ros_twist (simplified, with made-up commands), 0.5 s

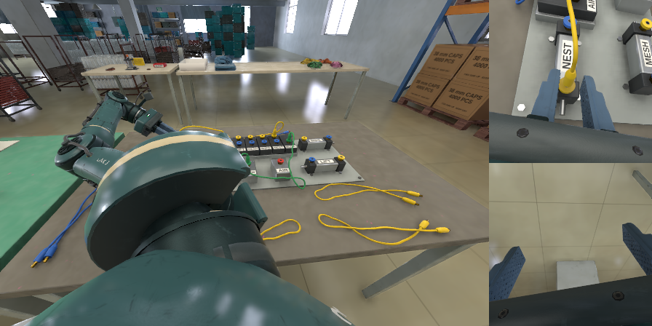R 335 -471 266, 34 0 -94, 0 100 0, 110. L 20 704 100, 74 -31 -60, -38 -93 1, 24. Base. Head 68 39. Camera 62 79 420, 29 72 -63, 93 -38 0

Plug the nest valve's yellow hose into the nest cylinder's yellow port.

right_twist: {linear: {x: 0.000, y: 0.000, z: 0.000}, angular: {x: 0.00, y: 0.00, z: 0.00}}
right_gripper: {position: 0.110}
left_twist: {linear: {x: -0.082, y: 0.031, z: 0.066}, angular: {x: -0.02, y: -0.01, z: -0.02}}
left_gripper: {position: 0.034}
cmd_vel: {linear: {x: 0.000, y: 0.000}, angular: {z: 0.000}}
head: {pan: 0.00, tilt: 0.00}
